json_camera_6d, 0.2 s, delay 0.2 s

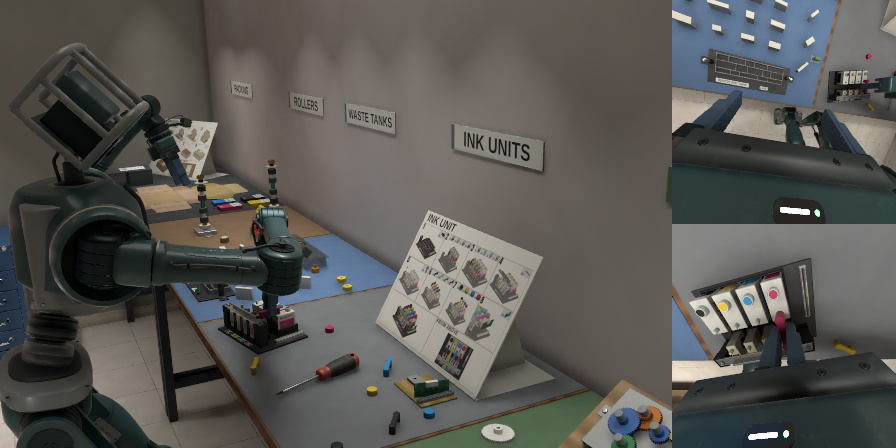R -153 197 1674, -4 98 21, 61 19 -77, 9. L -411 -116 1923, 40 89 23, 37 8 -93, 110. Base. Camera 703, -4 -96 -27
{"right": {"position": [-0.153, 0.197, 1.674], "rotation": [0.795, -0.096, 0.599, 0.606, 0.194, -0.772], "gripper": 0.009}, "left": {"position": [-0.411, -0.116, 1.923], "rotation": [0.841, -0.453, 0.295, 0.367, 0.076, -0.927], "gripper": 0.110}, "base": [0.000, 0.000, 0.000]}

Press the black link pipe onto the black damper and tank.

{"right": {"position": [-0.153, 0.196, 1.673], "rotation": [0.795, -0.096, 0.599, 0.605, 0.194, -0.772], "gripper": 0.024}, "left": {"position": [-0.410, -0.115, 1.924], "rotation": [0.841, -0.453, 0.295, 0.367, 0.076, -0.927], "gripper": 0.110}, "base": [0.000, 0.000, 0.000]}
